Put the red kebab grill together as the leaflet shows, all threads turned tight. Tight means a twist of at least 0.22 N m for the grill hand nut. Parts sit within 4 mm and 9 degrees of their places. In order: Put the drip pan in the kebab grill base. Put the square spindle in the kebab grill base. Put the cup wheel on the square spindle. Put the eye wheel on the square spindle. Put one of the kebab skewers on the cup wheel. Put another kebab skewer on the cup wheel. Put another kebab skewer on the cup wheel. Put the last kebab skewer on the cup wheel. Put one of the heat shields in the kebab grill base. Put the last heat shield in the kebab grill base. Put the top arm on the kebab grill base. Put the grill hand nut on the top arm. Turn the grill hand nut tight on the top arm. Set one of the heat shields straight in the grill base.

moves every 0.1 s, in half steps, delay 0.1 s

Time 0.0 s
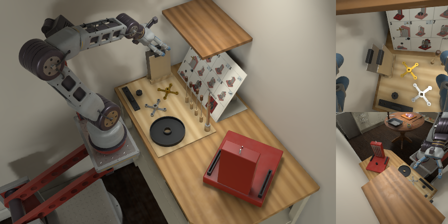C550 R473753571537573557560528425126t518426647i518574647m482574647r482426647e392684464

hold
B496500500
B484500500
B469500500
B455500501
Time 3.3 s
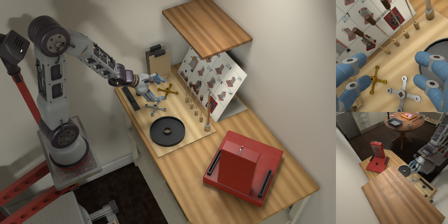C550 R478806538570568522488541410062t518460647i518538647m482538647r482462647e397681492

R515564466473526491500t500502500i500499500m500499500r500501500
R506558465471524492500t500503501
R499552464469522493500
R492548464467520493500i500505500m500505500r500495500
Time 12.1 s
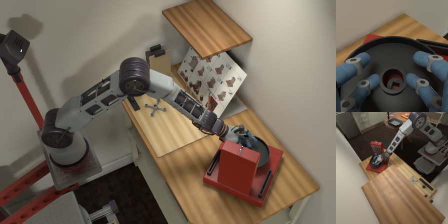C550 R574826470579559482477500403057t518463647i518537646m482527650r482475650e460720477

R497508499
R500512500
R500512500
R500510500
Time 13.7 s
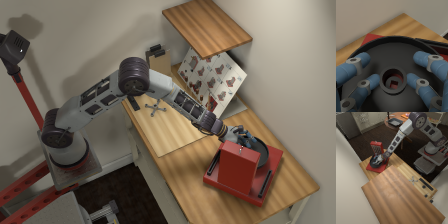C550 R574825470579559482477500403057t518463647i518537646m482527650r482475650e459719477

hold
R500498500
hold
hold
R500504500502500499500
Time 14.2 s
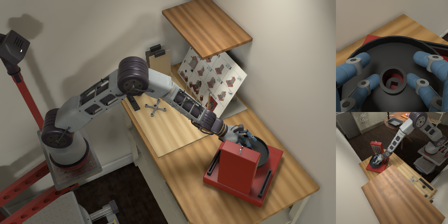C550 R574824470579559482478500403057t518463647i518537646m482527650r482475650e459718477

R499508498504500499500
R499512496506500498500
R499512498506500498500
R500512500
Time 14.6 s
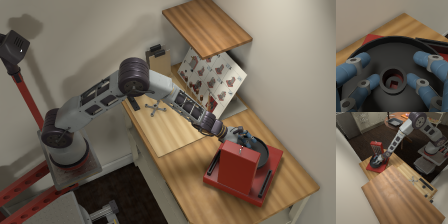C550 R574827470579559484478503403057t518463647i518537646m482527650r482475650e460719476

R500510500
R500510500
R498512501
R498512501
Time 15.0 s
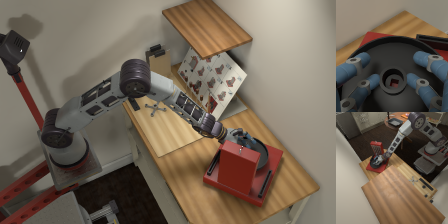C550 R574829470579559484478504403057t518463647i518537646m482527650r482475650e461721476

R500512500
R500510500
R500510500
R500510500
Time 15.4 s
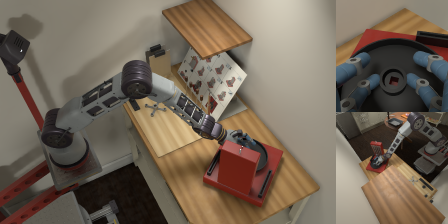C550 R574831470579559484477504403057t518463647i518537646m482527650r482475650e462722476

R500512500
R500512500
R500512500
R500510500
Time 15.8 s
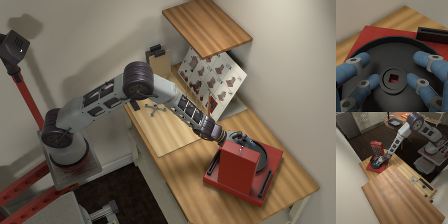C550 R574834470579559484478504403057t518463647i518537646m482527650r482475650e463724476

R500508500
hold
hold
hold
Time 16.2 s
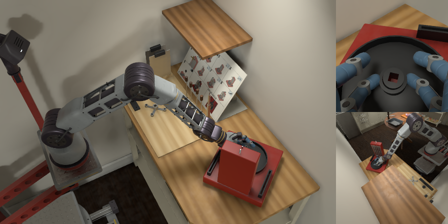C550 R574835470579559484478504403057t518463647i518537646m482527650r482475650e464725476

Rm500513500r500486500
Rm500515500r500485500
Rm500516500r500484500
Rm500507499r500491499
Rm500499498r500499498
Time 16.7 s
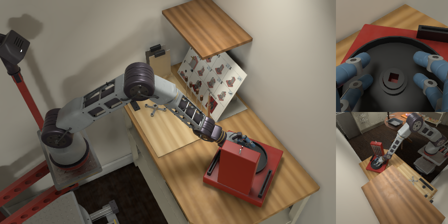C550 R574835470579559484478504403057t518463647i518537646m482542650r482460650e464725476

Rm500497498r500502498
Rm500497498r500502498
Rm500498498
Rr500500499
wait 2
R482488503t500504499i500497500m500496500r500504499
R461474509500498500500t500508499i500493500m500493500r500507499
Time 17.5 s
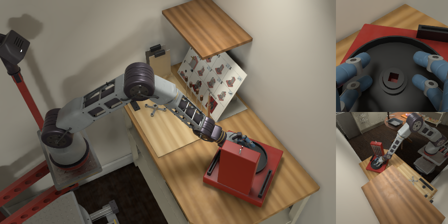C550 R573835470579559484478504403057t518464647i518537646m482537647r482462647e463724477

R437464525500492494500t500511500i500490500m500490500r500510500
R422472537500486489500t500511500i500489500m500489500r500511500
R415482551500476485500t500504500i500495500m500495500r500510500
R416492559501470480500t500503500i500495500m500495500r500505500
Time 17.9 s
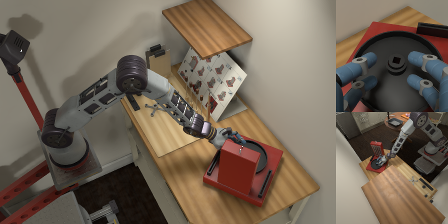C550 R562829474583555488483504402037t518475647i518528647m482528647r482472647e457716478

R417498563500468478500t500502499m500497499
R418496564502466478500t500509498i500488497m500488497r500509497
R420498564502466478500t500501500i500498500m500498500r500501500
R420498564502466478500t500503500i500494499m500495499r500506499
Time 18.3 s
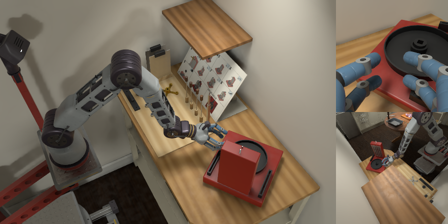C550 R544827488590543508506506400026t518479646i518522646m482522646r482478646e453712479

R420500564499466477500t500496501i500504501m500504501r500497501
R421498561499466477500i500503501m500503501
R430500557500468478500r500497501
R443500552502472482500
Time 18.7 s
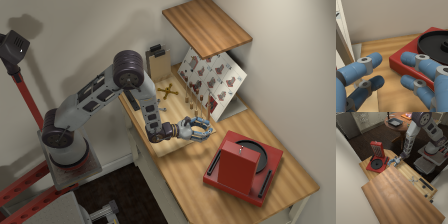C550 R527826501591528530530504405025t518479646i518521646m482521646r482480646e456715481

R468502545501480487500
R492504533500486489500
R511506528500492494500
R521506522501496497500
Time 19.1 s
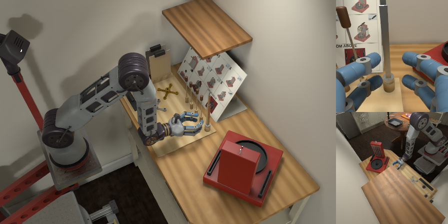C550 R519826512588518544545500411028t518478646i518522647m482522646r482478646e460720483

R516504513
hold
hold
R500500500
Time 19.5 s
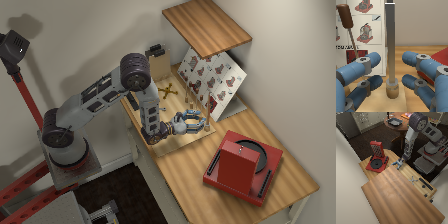C550 R522827514587518545546500411028t518478646i518522647m482522646r482478646e460721484

R503500501499498498500
R511502506500498500500
R523506510502498499500
R530506516
R533508517
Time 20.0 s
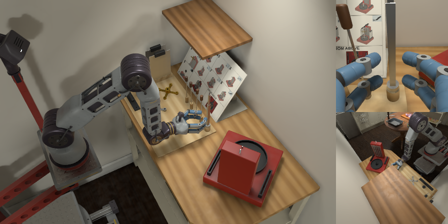C550 R525828516587517547547501412028t518478646i518522647m482522646r482478646e461723485

R530506516501498502500
R525506514
R514500508500500500500
hold
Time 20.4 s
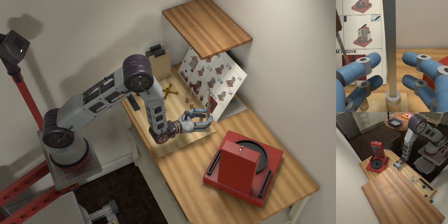C550 R530829519586517547548501412028t518478646i518522647m482522646r482478646e462724486

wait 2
Rt500503500i500496500m500497500r500503500
Rt500504500i500495500m500495500r500505500
Rt500504500i500495500
Rt500504500i500495500m500495500r500505500
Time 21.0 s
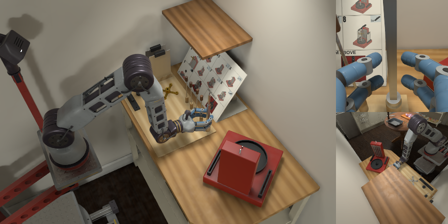C550 R531829519587517547548501412023t518480646i518519647m482520647r482480646e462724487

Rt500504500i500495500m500495500r500505500
Rt500504500i500495500m500495500r500505500
Rt500504500i500495500m500495500r500505500
Rt500504500i500495500m500495500r500505500
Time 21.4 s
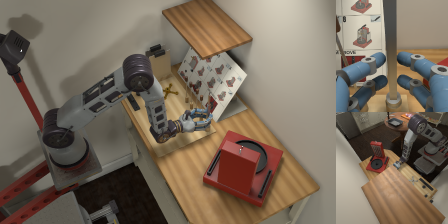C550 R531829519587517547548501412011t518486646i518513647m482514647r482487647e462724487

Rt500502500i500499500m500499500r500500499
Rt500511495i500482491m500482492r500517492
Rt500523488i500466479m500466480r500533480
Rt500531481i500457468m500457468r500543469
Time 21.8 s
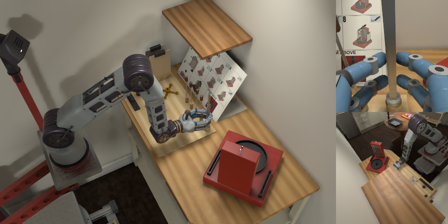C550 R531829519587517547548501412007t518488646i518511646m482511647r482489646e462724487

Rt500530481
Rr500541470
hold
Rt500528482
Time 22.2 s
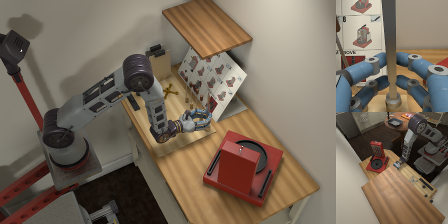C550 R531829519587517547548501412005t518489645i518510646m482511646r482490646e462724487

hold
R500488500
R500466500
R500442500
R499428498
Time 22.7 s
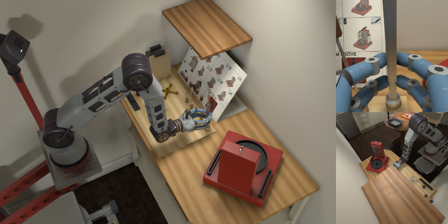C550 R531824519587517547548501412005t518490645i518510646m482511646r482490646e458719486

R504432494500504500500
R512446487500508500500
R524466473500516500500
R534478456500526500500
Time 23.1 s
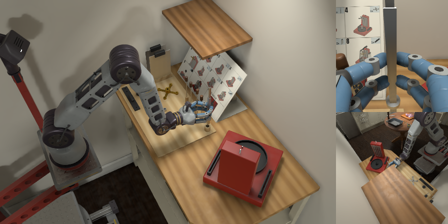C550 R532813518588517545545501411005t518490645i518510646m482511646r482490646e451711485

R545486446500534500500
R552490441500538500500
R555492438500540500500
R554492436499540503500
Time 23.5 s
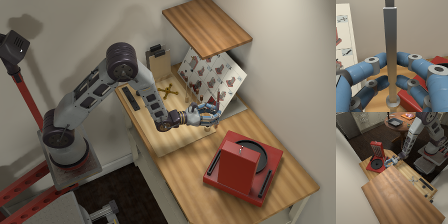C550 R541809507595517525525501403005t518490645i518510646m482511646r482490646e450709485

R554492436499542503500
R556492435500542500500
R557494437500542500500
R557492437500540500500
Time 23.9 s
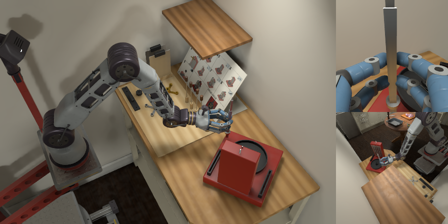C550 R555808491598518493493501400005t518490645i518510646m482511646r482490646e452712487

R558492439498540501500
R559492436498542501500
R553494443500538500500
R542500453501530502500
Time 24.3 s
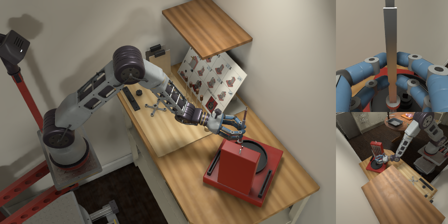C550 R565806479593518469468500405005t518490645i518510646m482511646r482490645e455715488

R528506468501522502500
R517512483498512501500
R508514493498506501500
hold
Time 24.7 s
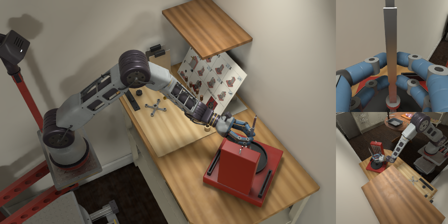C550 R572808471587519454453500412005t518490645i518510646m482511646r482490646e460722488

hold
hold
R502502499499498498500
R504506499496498495500
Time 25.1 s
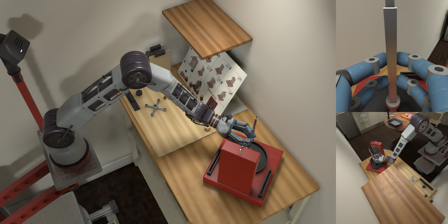C550 R572809470586519453453500412005t518490645i518510646m482511646r482490645e460722488

R502510499496498495500
R501510502
R500512500
R500500500
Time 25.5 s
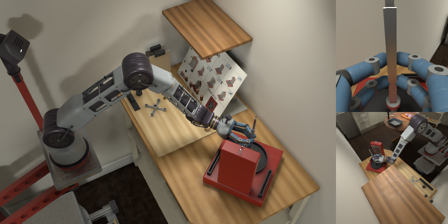C550 R573810470587516454453500412005t518490645i518510646m482511646r482490645e462724488

hold
hold
hold
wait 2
R502494499
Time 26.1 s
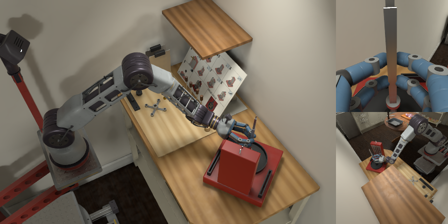C550 R572809470587516454453499412005t518490645i518511646m482511646r482490645e461723488

R502490499
hold
R500494500m500458468r500540472
hold
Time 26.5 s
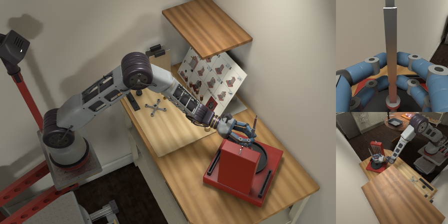C550 R573808470587516454453499412005t518490645i518510646m482511646r482490645e461723488

hold
R500500500
R500504500
R500508500498498501500
R500512500
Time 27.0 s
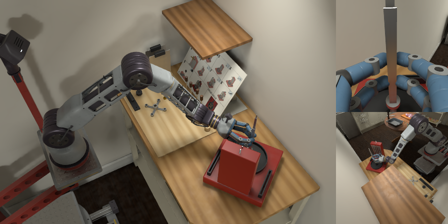C550 R573808470587516454453499412005t518490645i518510646m482511646r482490645e461723488

R499510498
R500512500
R500500500
hold
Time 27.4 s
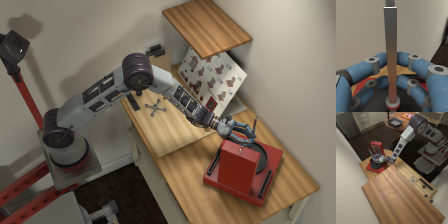C550 R573810470588516454454499411005t519490645i518511646m482511646r482490645e462724488

R500500500500500500500
hold
hold
hold
R500494500
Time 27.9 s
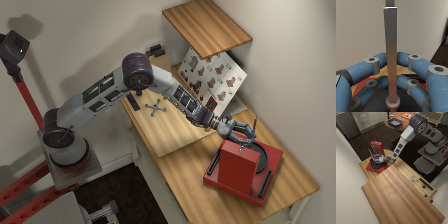C550 R573809470588516455454499411005t518490645i518510646m482511646r482490645e461724488

R500490500
R500488500
hold
hold
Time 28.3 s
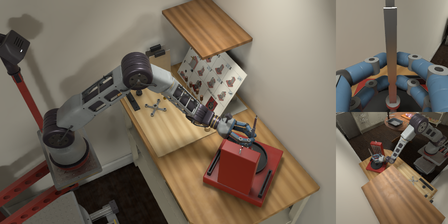C550 R573808470588516455454499411005t518490645i518510646m482511646r482490645e461723488

hold
R499502498
R499506498
R502510499
R502512499
R500512500
